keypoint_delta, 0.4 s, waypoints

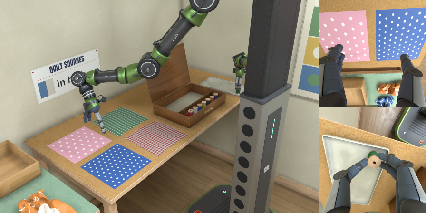R 510 915 1941, 0 100 0, -34 0 -94, 22, tips 0 -19 145, 12 20 147, -12 21 147. L -347 798 1307, 0 100 0, 67 0 -74, 126, tips 0 75 145, 12 -74 147, -12 -74 147. Base. Camera 965, -2 48 88, 100 4 0

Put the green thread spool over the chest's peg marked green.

R500482500495500486506500514t500510496i500491497m500492497 L500500500500500500500500500
